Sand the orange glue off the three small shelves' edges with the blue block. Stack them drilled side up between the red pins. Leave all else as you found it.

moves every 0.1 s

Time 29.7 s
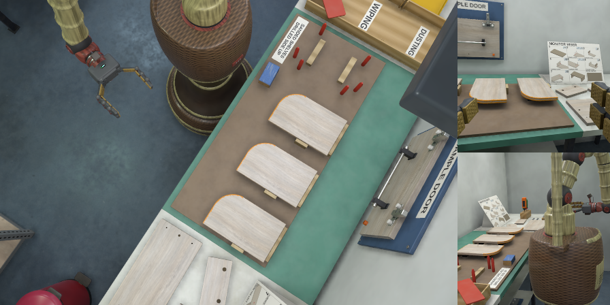C579 R425788348570507429429489430132e407684410

R501499500
B500498500
B501494500
B502488500
B503481500
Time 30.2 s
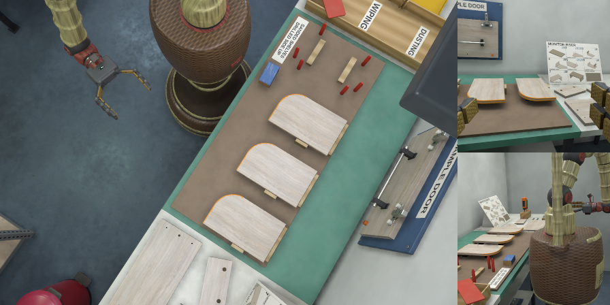C579 R423788345570507429429489430132e405684408

R501499499 B504474500
B505468500
B505463500
B506458501
B507453501
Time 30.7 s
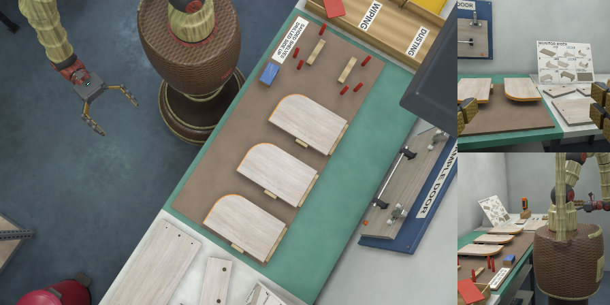C579 R412788330570507429430489430132e395684394

B507449500
B508446500
B508443500
B509440501
B509439501
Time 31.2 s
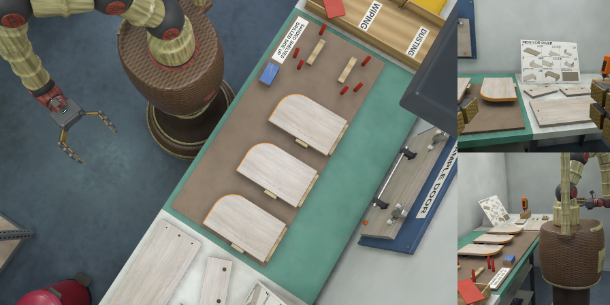C579 R395788307570507429430489430132e379684372

B509438501
B509438500
B509439500
B509440500
B508442501
